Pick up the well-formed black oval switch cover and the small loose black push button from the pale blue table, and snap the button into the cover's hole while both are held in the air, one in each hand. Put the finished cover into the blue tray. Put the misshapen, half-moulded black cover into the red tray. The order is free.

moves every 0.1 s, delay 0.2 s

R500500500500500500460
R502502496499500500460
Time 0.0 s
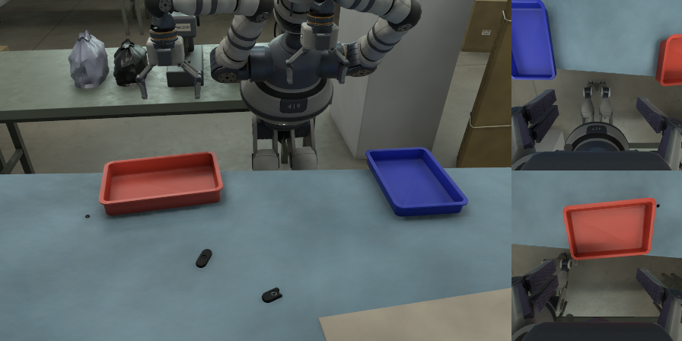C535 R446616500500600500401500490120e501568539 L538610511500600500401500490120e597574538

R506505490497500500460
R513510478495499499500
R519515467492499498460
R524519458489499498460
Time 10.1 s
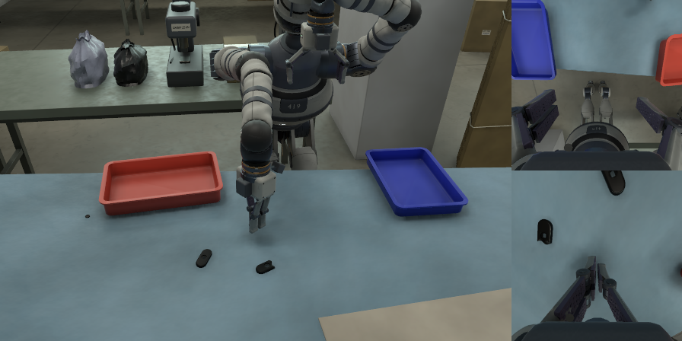C535 R499670441499600492427505568003e498602512 L538610511500600500401500490120e597574538

R502499489494481501500
R502498489495481501500
R502499488495481501500
R501499489495481502500
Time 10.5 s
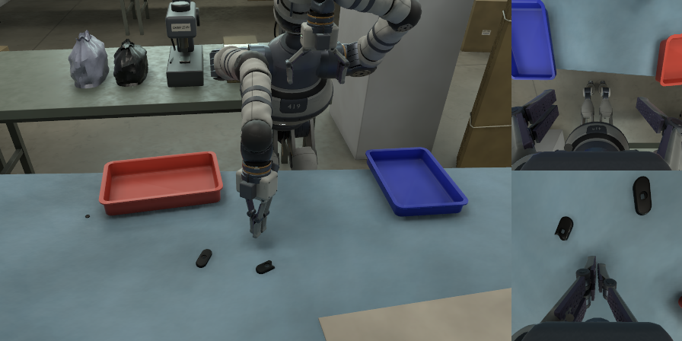C535 R501670436501599484410509543003e497602512 L538610511500600500401500490120e597574538

R501499489494481502500
R502499489494481501500
R502499489495481501500
R502499489495481501500
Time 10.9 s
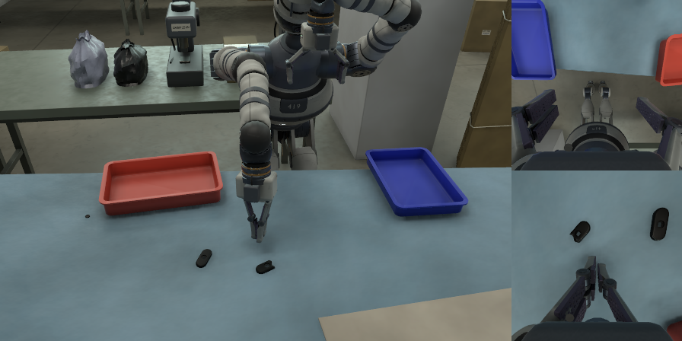C535 R501670432505597477402509518003e495602512 L538610511500600500401500490120e597574538

R502499488495481501500
R502499489495482501500
R502500490495483501500
R501499492496487500500
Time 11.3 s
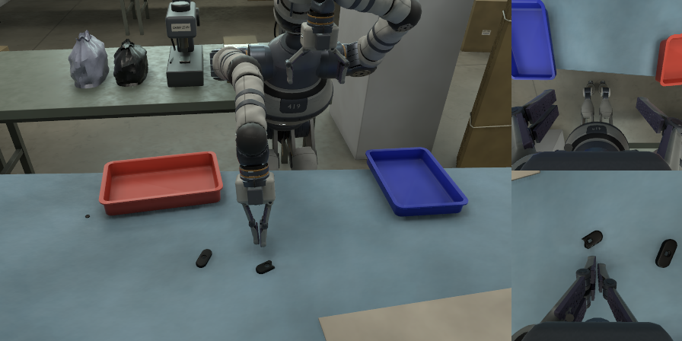C535 R502669427509596473401507492003e492605510 L538610511500600500401500490120e597574538

R501500495497491500500
hold
hold
hold
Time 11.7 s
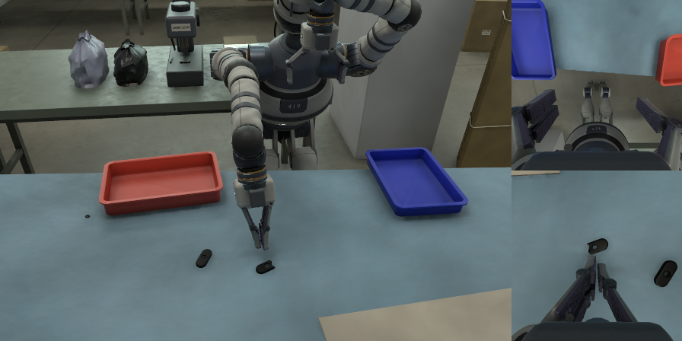C535 R502669426512595471402507481003e490606509 L538610511500600500401500490120e597574538

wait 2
R500499495498500500500
R501499489494500499500
R502499480490500498500
R503498475487500498500
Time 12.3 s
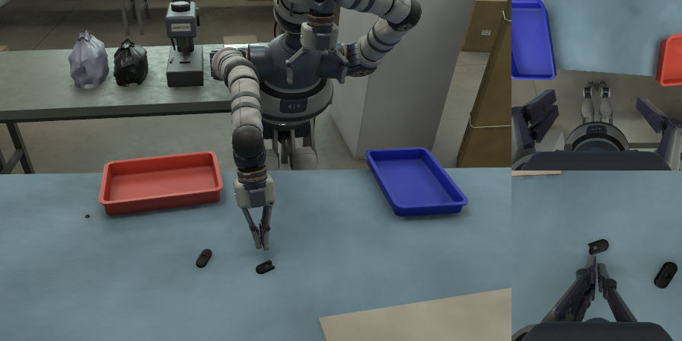C535 R502669424513594468402506481003e490606509 L538610511500600500401500490120e597574538

R503498477487500498500
R502499483490501498500
R501499490
R500500496498500500500
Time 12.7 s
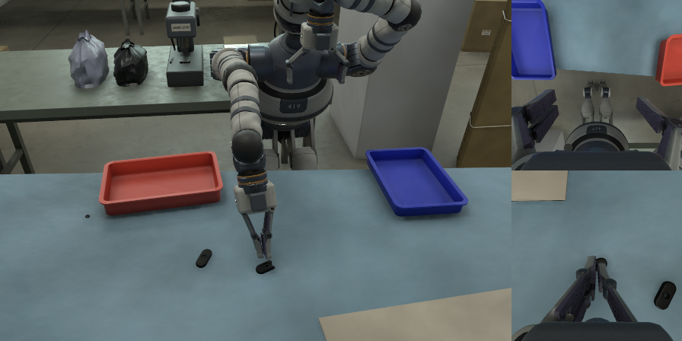C535 R504668416515587454402506480003e490608509 L538610511500600500401500490120e597574538

hold
hold
hold
hold
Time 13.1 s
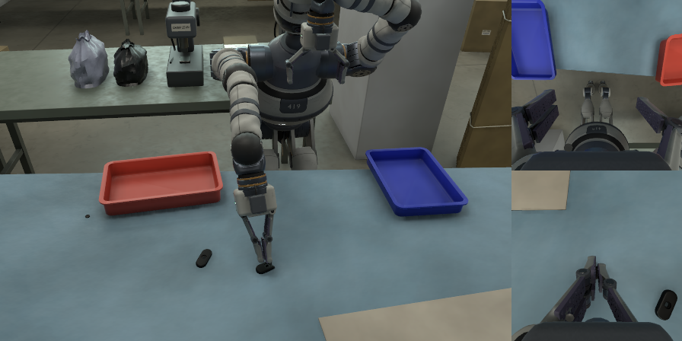C535 R504668415515586452402506480003e489608509 L538610511500600500401500490120e597574538

R501501499
R501503499
R500505498
R500506499
R500506499
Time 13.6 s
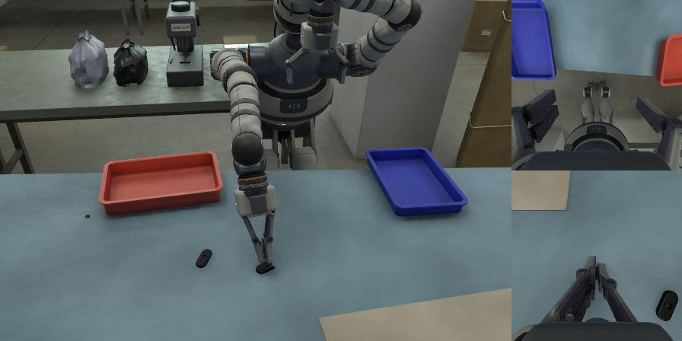C535 R504669414515587452402506480003e489610508 L538610511500600500401500490120e597574538

R500506500
R500505500
R500505500
R500505500
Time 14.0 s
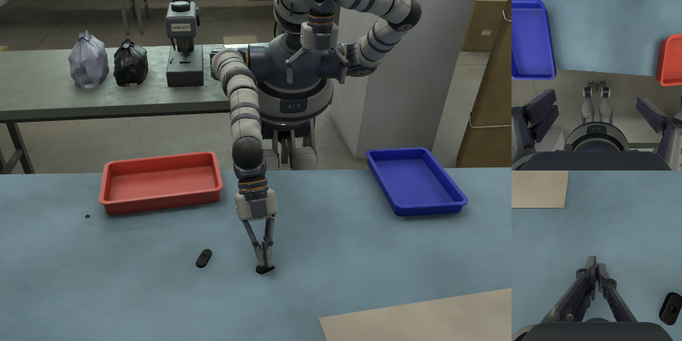C535 R504672414515586452402506480003e489611508 L538610511500600500401500490120e597574538

R500505500
R500505500
R500500500
hold
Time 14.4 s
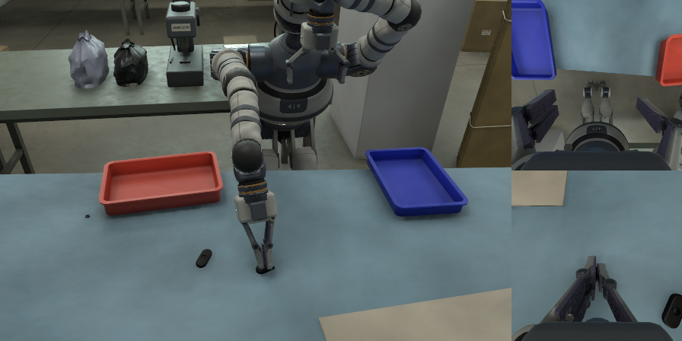C535 R504673414515586452402506480003e489612508 L538610511500600500401500490120e597574538

hold
hold
hold
hold
hold
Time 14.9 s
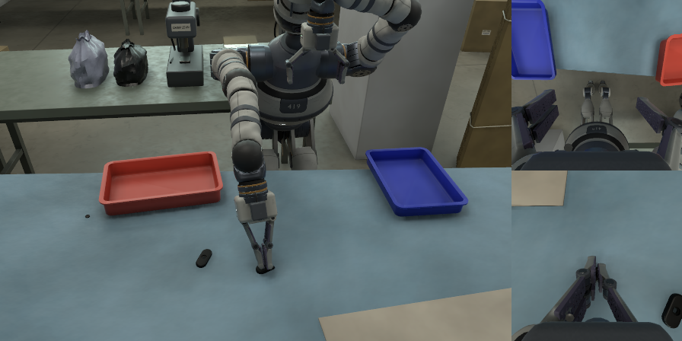C535 R504673414515586452402506480003e489612508 L538610511500600500401500490120e597574538

R500501500
R500502501
R499502503
R499502506501500500500
R498502511503500500500
R497502517504500501500
R496502523506500501500
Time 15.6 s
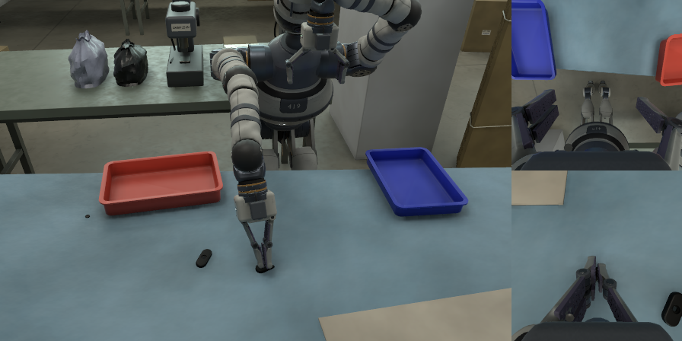C535 R504673415515587452402506480003e490608509 L538610511500600500401500490120e597574538

R496502527507500501500
R495503530509500501500
R495503532509500502500
R495503532510500502500
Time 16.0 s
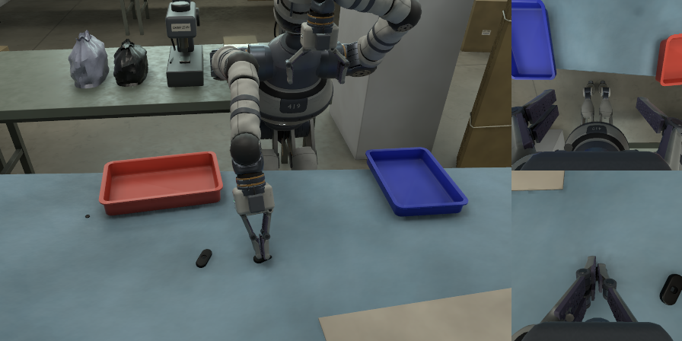C535 R502673426514591460402507480003e491598512 L538610511500600500401500490120e597574538

R495503530510500502500
R495503525510500502500
R497503520508500501500
R498502515506500501500
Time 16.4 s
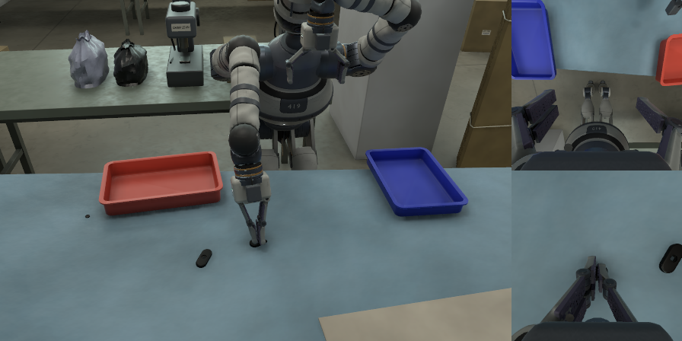C535 R500673437512595471402506481003e492591516 L538610511500600500401500490120e597574538

R498502510504500501500
R499502505
R500502501501500500500
hold
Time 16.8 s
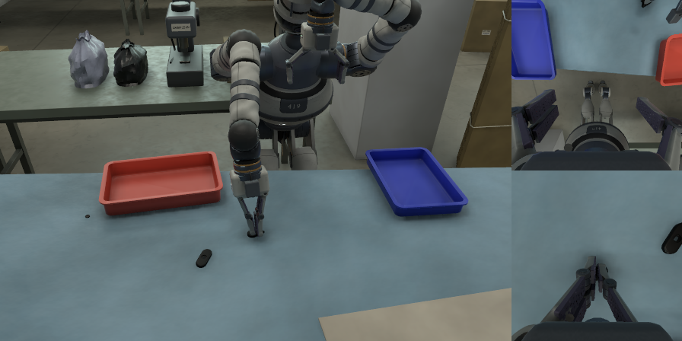C535 R499674442511597477402506482003e492590516 L538610511500600500401500490120e597574538

hold
hold
R500497499500503500500
R500493500501507500536
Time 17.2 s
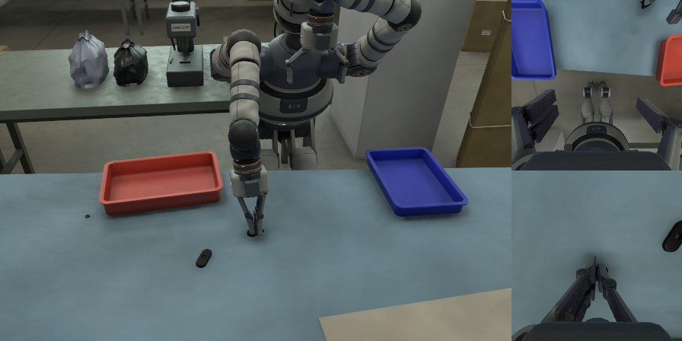C535 R499674442511597478402507482003e492590516 L538610511500600500401500490120e597574538

R500489500503514500500
R500489501505521499500
R500494502506527499500
R500498503507530499500
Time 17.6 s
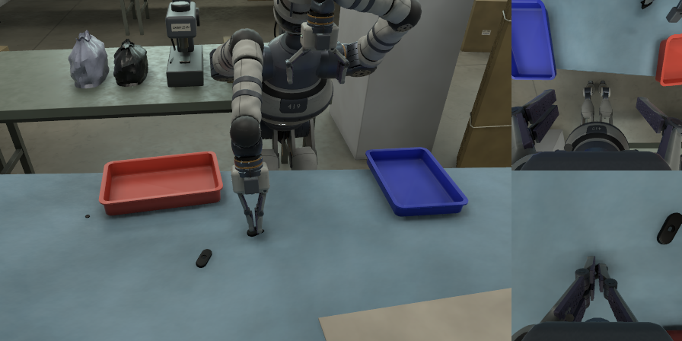C535 R499670443508598480400508499023e495590517 L538610511500600500401500490120e597574538

R500501504507532499500
R500501505507533499500
R499502505507533499500
R500502504508533499500
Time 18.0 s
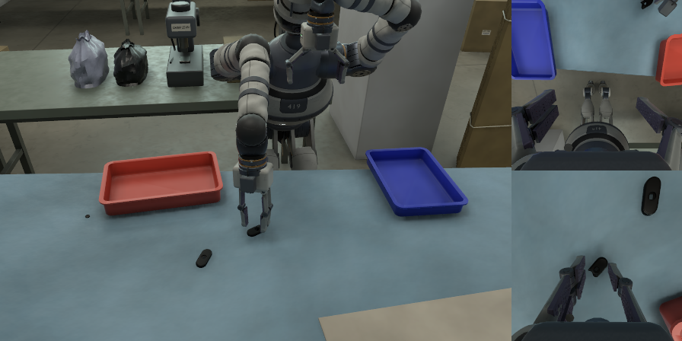C535 R499670444501599488412507547039e499594516 L538610511500600500401500490120e597574538

R500502504507532499500
R500501504507529499500
R500501503505522499500
R500501502503515499500
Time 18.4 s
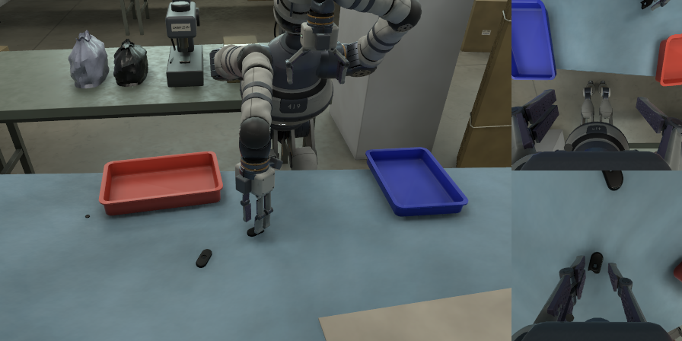C535 R499670446500600498439501579039e499599514 L538610511500600500401500490120e597574538

R500501501502507500500
hold
R500500500500500500500
hold
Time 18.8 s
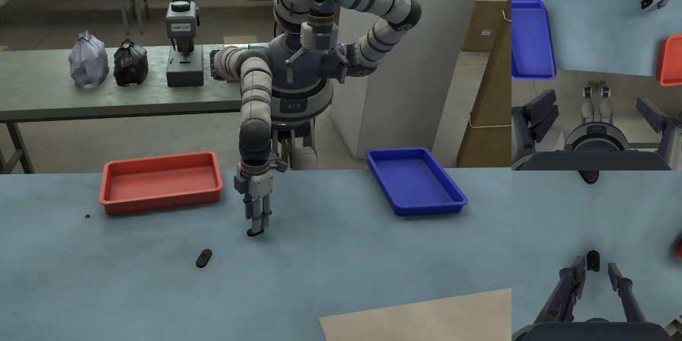C535 R499671446500600500447500585039e498602513 L538610511500600500401500490120e597574538

hold
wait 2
R501502498500499500500
R501503496
R501504496500498500500
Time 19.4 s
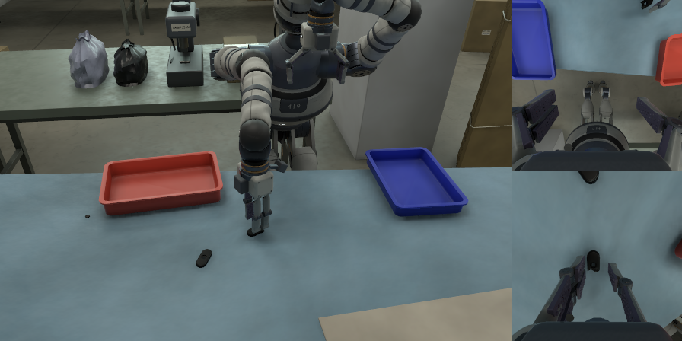C535 R499670446500600500446500584039e498602513 L538610511500600500401500490120e597574538

R501504497
R501505498
R501506499
R500505499
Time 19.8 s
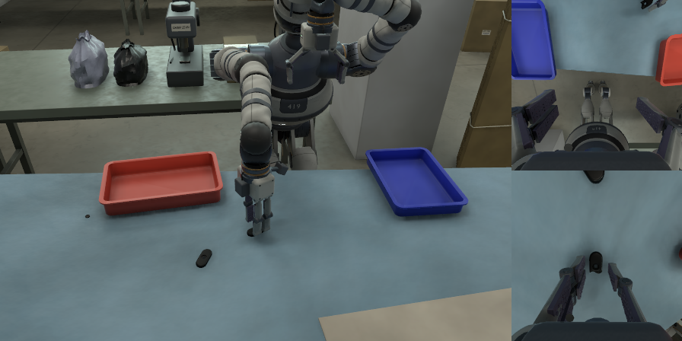C535 R500672445500600500445500583039e497604512 L538610511500600500401500490120e597574538

R500505500
R500505500
R500506500
R500506500
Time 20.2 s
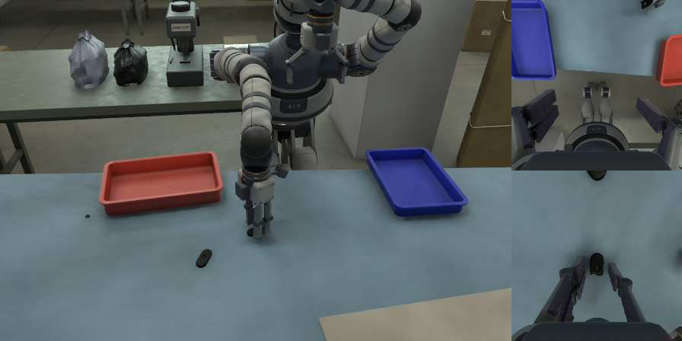C535 R500674445500600500445500583039e497605511 L538610511500600500401500490120e597574538

R500506500
R500506500
R500500500
hold
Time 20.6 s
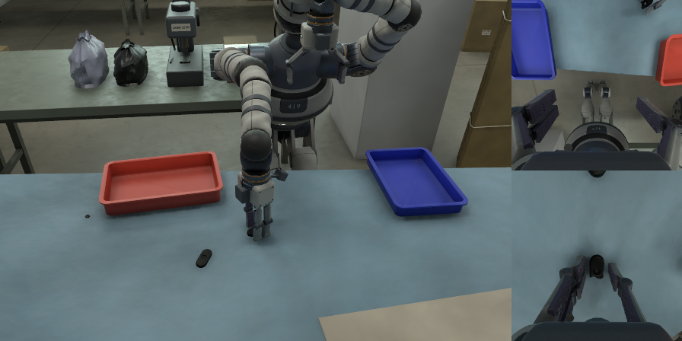C535 R500676445500600500445500583039e497606511 L538610511500600500401500490120e597574538

hold
hold
hold
hold
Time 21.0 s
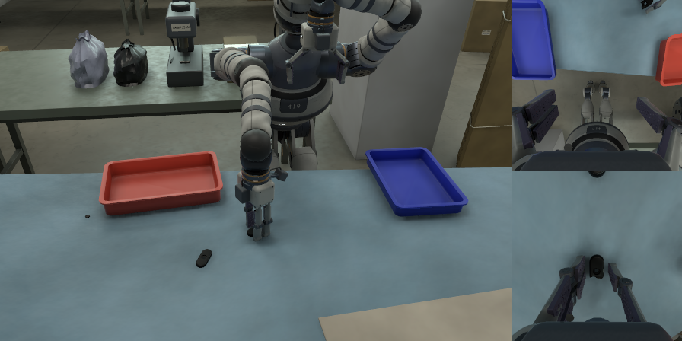C535 R500676445500600500445500583039e497606511 L538610511500600500401500490120e597574538

R500500500500500500490
R500500500500500500480
hold
hold
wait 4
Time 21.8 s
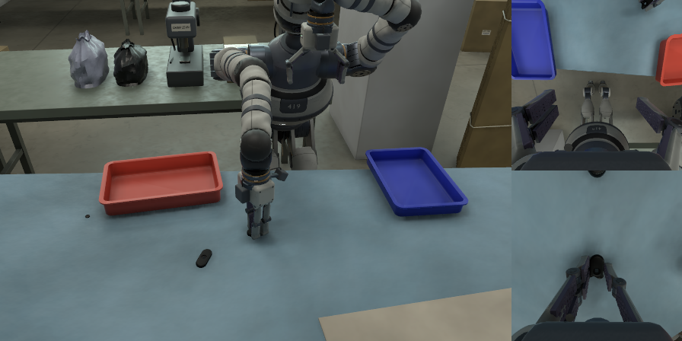C535 R500676445500600500445500583025e497606511 L538610511500600500401500490120e597574538

R500500500500500500492
hold
hold
R499496500
R497490502
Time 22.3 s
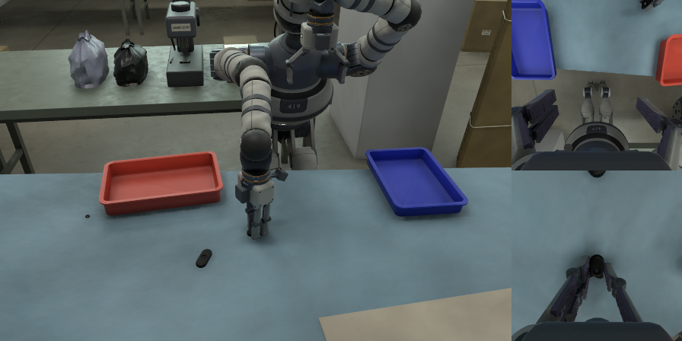C535 R500676445500600500445500583025e497606511 L538610511500600500401500490120e597574538

R488484508
R479481514500499500500
R467481522
R458482527
